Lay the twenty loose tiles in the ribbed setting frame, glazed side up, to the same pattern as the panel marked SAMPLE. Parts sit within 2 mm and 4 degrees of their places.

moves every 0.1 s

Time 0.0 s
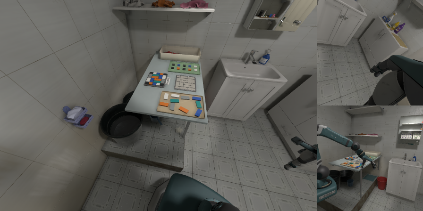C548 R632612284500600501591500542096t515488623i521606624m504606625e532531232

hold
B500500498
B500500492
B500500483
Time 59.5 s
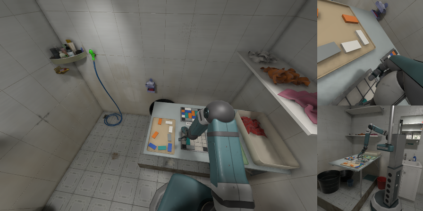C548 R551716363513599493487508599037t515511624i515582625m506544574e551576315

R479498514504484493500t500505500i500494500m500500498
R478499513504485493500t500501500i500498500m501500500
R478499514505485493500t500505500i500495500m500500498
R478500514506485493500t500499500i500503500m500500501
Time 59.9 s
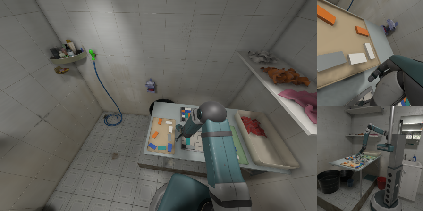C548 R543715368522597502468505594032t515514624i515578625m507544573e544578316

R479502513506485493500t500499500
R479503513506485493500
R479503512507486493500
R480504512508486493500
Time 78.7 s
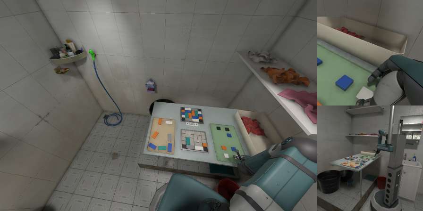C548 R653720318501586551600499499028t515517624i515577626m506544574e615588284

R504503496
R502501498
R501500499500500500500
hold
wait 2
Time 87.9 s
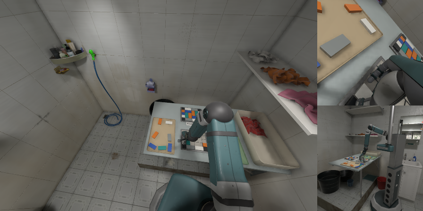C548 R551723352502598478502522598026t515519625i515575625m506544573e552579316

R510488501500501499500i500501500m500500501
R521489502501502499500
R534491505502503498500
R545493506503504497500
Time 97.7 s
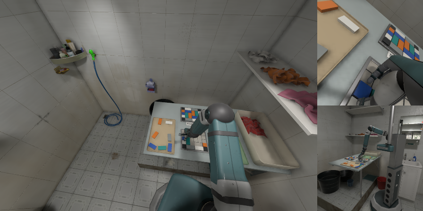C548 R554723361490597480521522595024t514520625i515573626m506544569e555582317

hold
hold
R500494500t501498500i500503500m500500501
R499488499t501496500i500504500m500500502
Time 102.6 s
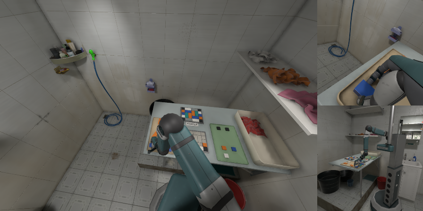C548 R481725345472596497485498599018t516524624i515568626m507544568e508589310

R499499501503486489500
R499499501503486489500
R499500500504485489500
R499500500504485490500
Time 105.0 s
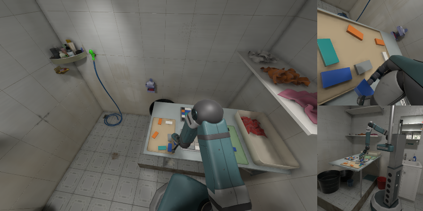C548 R535714346521598496463512592017t516524624i514568626m507544566e539571312

R552501502497509497500
R552502502497510498500
R552502502497510498500
R553503502497509498500
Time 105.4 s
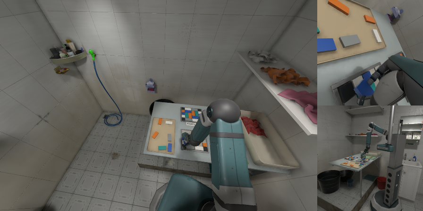C548 R556714346523597488477517596017t516524624i515568625m507544566e553571312

R552504501497509498500
R549505501497508498500
R544506501497507499500
R535506501498506499500
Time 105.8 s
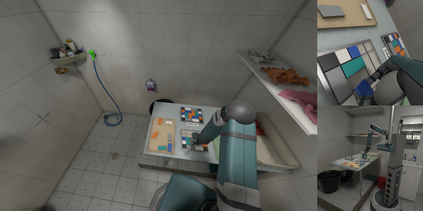C548 R576717347523596481489522597017t516524624i515568625m507544566e566573311

R525505500499504499500
R513503500t501506499i501494499
Rt501504499i501496499m500500501
hold
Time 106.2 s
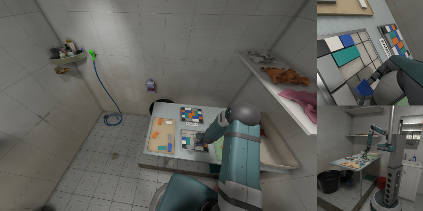C548 R582718347522595479493523597017t516524624i515568625m507544566e570575311

Rt500505499m500500502
hold
hold
R494500501500502501500
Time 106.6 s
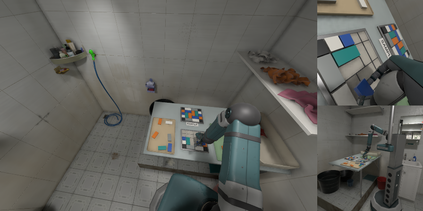C548 R582718347523595479493523597017t516524624i515568625m507544567e570575311

R489500503501503503500
R491503503
R496507501500501501500
R500510500
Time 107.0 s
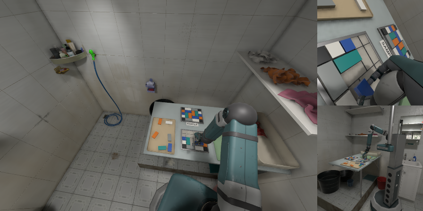C548 R579720348519596479495522597017t516524624i515568625m507544567e569576312

R500511500
R500508500
R500505499
R499502500
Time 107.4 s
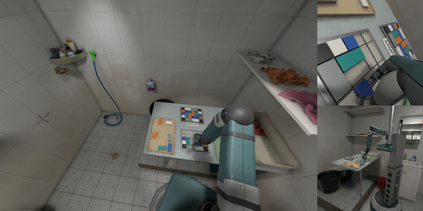C548 R579723347519596479495522597017t516524624i515568625m507544567e569580314

R498500502
hold
R499500501t500504500i500496500
R499500501t500501500i500499500
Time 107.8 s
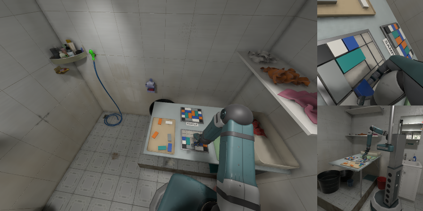C548 R579724348519596479495522597018t515523624i515568625m507544567e569580314

Rt500499500i500501500
Rt501498500i500504500
Rt501497500i500504500
Ri500504500m500500501
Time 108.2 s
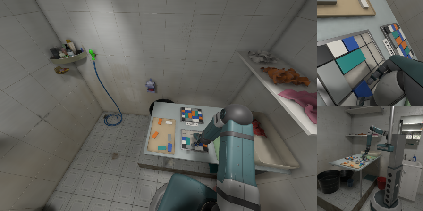C548 R578723348519596479495522597021t516521625i515571625m507544567e569580314

Rm500500503
hold
Ri500502500
hold
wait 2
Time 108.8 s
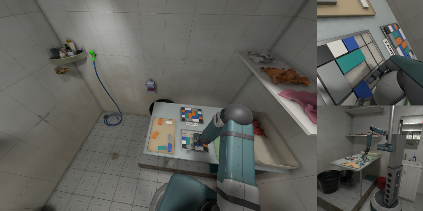C548 R578723348519596479495522597024t516519625i515573625m507544570e569580314

R500494500t499498500i500504500m500500501
R501489499i500505500m500500502
R509487498501502499500i500503500m500500503
R518489496502503499500i501500500
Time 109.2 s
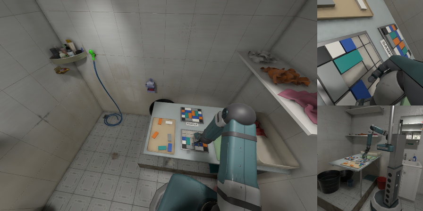C548 R580720348519596480496521598028t515518625i515578625m507544572e569576312

R530490495502504498500i500499500
R540492493503506497500m500500501
R546494492504506496500
R548495492504506495500
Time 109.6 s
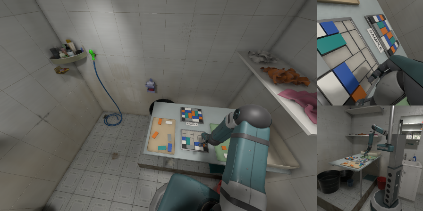C548 R595716345522596482505517598028t515518625i515577625m507544574e578574308

R548497492504506495500
R548498491504506494500
R549499491504505494500
R549500491503505494500
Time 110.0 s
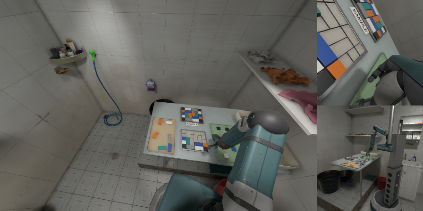C548 R616715342528595486514511598028t515518625i515577625m507544574e588576303

R548501491503505494500
R548502491503505493500
R547504491503504493500
R546505491503504493500
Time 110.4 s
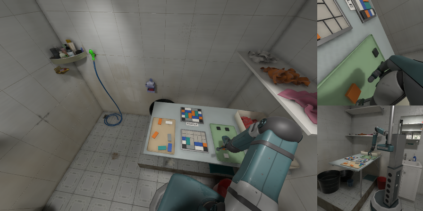C548 R636716339536593487522505597028t515518625i515577625m507544574e598580298

R544506492503504493500
R540507493502503493500
R531508494502502494500
R521507496501501496500
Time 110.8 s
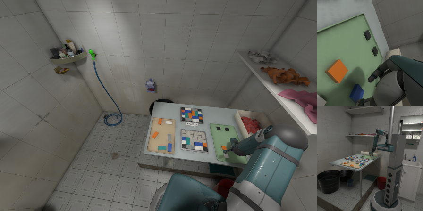C548 R653719336544589488527499596028t515518625i515577625m507544574e605587295

R510505497
hold
hold
hold
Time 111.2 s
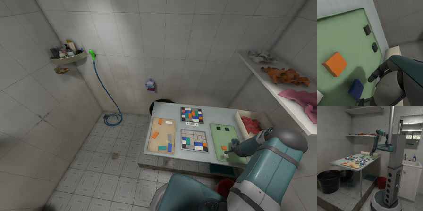C548 R655720335545588488527499596028t515518625i515577625m507544574e607588294

R500507500501500500500
R500514500t500506500i500495500
R500513500
R500509500
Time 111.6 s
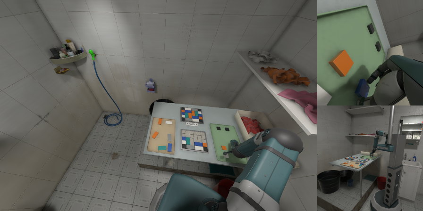C548 R655725335545588488528498596021t515522625i515573625m507544574e608592295

Rt500505500i500496500
Rt500505500i500496500
Rt501505500i500496500
Rt501502499i500499500
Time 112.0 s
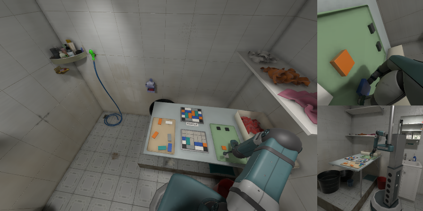C548 R655725335545588488528498596017t514525625i515570625m507544574e608593295

Rt501505498i501495499m500500499
Rt501506498i501494499m500500497
Rt500504499i500495499
Rm500500497
Rm500500497
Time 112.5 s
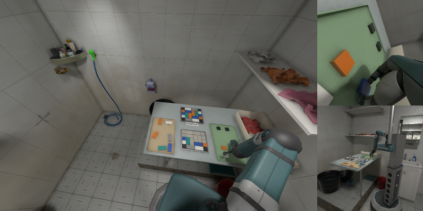C548 R655725335545588488528498596016t515526624i515570625m507544571e608593295

hold
hold
R500500500501503503500
R501499500502506506500
R502499500503509508500
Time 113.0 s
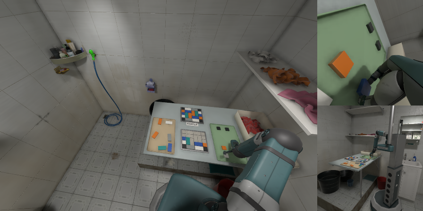C548 R655725335541590488532498595016t514525624i515570625m507544569e608593295

R503499500504511510500
R503499500505512510500
R502499500505513510500
R502499500505513510500
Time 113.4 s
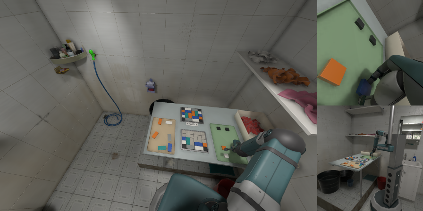C548 R656725335525596489549498587016t514525624i515570625m507544569e609592294

R502500499505513509500
R502500499506513508500
R502500499506513508500
R502500499505511506500
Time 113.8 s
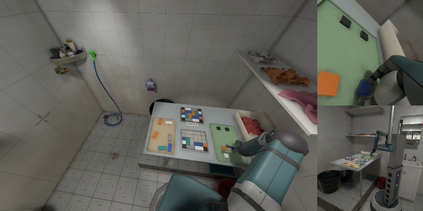C548 R656725335510599494565498576016t514525624i515570625m507544569e609592293

R501499499504509505500
R500493499
R499487500
R493483502500499500500
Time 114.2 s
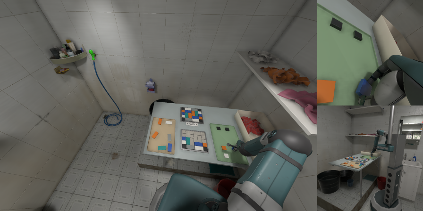C548 R656723335506600497571498571016t514525624i515570625m507544569e609589292

R485481505499497501500
R472483510497493502500
R460486514495490502500
R453490515494488503500
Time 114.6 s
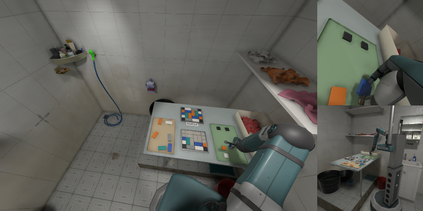C548 R644715339504600493564502577016t515525624i515570625m507544569e603581294

R451494516494487503500
R450497517494487503500
R449499518494486503500i501495499m500500499
R448502518494486503500t500505499
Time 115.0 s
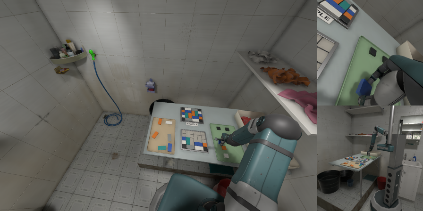C548 R624714345502599485547512587016t515525624i515570625m507544569e593576300

R448505517494486502500t500506499i501494499m500500498
R452507516494487502500
R457509514495488502500m500500498
R466510511496491501500
